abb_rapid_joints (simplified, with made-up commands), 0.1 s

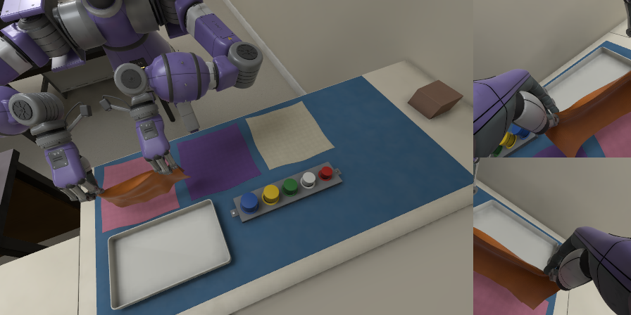R joints 113 59 -87 128 -132 78 -106, 503 -170 174, 8 0 -100, 100 -1 8, 0, tips 13 53 119, 22 55 125, 4 59 124, -13 55 122. L joints 100 25 -73 118 37 -101 79, 504 8 174, 8 1 -100, -100 1 -8, 0, tips 16 -47 122, 20 -60 126, 4 -60 123, -13 -55 122. Torso joints 411. Base. Camera 869 133 674, -53 11 -84, 34 94 -9
T_ROB_R: MoveAbsJ [113.0,58.8,-86.6,128.4,-132.0,77.6,-105.8], v10, fine, tool0;
T_ROB_R: g_MoveTo 0.0;
T_ROB_R: Set_thumb [13.3,53.2,119.2];
T_ROB_R: Set_index [21.8,55.3,124.7];
T_ROB_R: Set_middle [3.8,59.3,123.9];
T_ROB_R: Set_ring [-13.0,55.0,122.0];
T_ROB_L: MoveAbsJ [100.1,25.5,-73.3,118.4,37.3,-100.9,78.8], v10, fine, tool0;
T_ROB_L: g_MoveTo 0.0;
T_ROB_L: Set_thumb [15.6,-46.7,122.0];
T_ROB_L: Set_index [20.4,-60.3,125.8];
T_ROB_L: Set_middle [4.2,-60.0,123.3];
T_ROB_L: Set_ring [-12.5,-55.5,121.8];
Set_torso [410.5];
Set_base [0.0,0.0,0.0];

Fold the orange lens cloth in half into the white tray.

T_ROB_R: MoveAbsJ [112.8,57.7,-86.7,126.4,-132.2,76.9,-106.5], v80, fine, tool0;
T_ROB_R: Set_thumb [17.4,59.6,116.1];
T_ROB_R: Set_index [20.6,46.7,121.4];
T_ROB_R: Set_middle [4.2,57.1,122.7];
T_ROB_R: Set_ring [-13.0,54.9,122.0];
T_ROB_L: MoveAbsJ [100.0,25.6,-73.2,116.7,37.1,-99.4,77.7], v80, fine, tool0;
T_ROB_L: Set_thumb [17.4,-58.9,116.7];
T_ROB_L: Set_index [20.7,-47.4,121.5];
T_ROB_L: Set_middle [4.4,-58.4,122.4];
T_ROB_L: Set_ring [-12.5,-55.4,121.8];
Set_base [0.0,0.1,0.0];
